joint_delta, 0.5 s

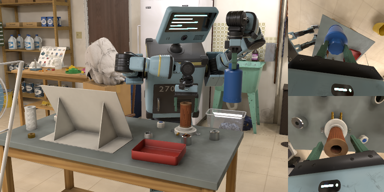R joints 131 13 -96 102 -77 85 -81, 433 4 125, 0 -1 -100, -21 -98 0, 88. L joints 156 27 -104 70 121 -106 115, 544 202 357, 0 1 -100, 96 -29 0, 47. Torso joints 398. Base. Camera 1989 -285 554, -97 5 -22, 5 100 -1

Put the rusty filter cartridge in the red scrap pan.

R500501500503500500502454 L500500500499500499500486 B500500500
